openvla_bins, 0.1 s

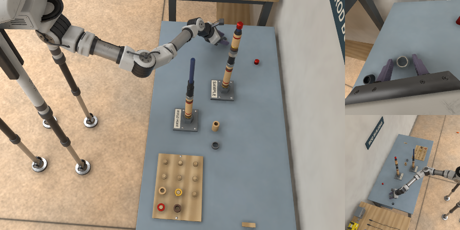R 263 -388 1661, 70 11 71, 35 82 -46, 51. Base. Camera 1267, 0 -49 -87

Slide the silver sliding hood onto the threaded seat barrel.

128 128 128 128 128 128 119 128 128 128
